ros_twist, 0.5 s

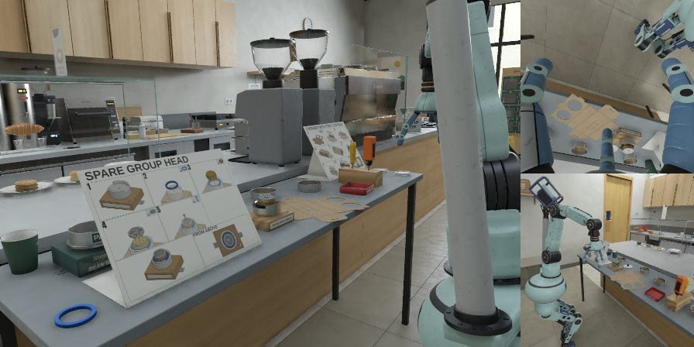R 238 -342 262, 0 0 -100, 0 100 0, 142, tips 0 -82 147, 71 41 147, -71 41 147. Base. Camera -293 791 400, 75 -64 -19, -65 -76 -3

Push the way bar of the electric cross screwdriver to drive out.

twist: {linear: {x: 0.000, y: 0.000, z: 0.000}, angular: {x: 0.00, y: 0.00, z: 0.00}}
gripper: {position: 0.142}
thumb: {thumb_x: 0.000, thumb_y: 0.000, thumb_z: 0.000}
index: {index_x: 0.000, index_y: 0.000, index_z: 0.000}
middle: {middle_x: 0.000, middle_y: 0.000, middle_z: 0.000}
cmd_vel: {linear: {x: 0.102, y: -0.153}, angular: {z: -0.003}}
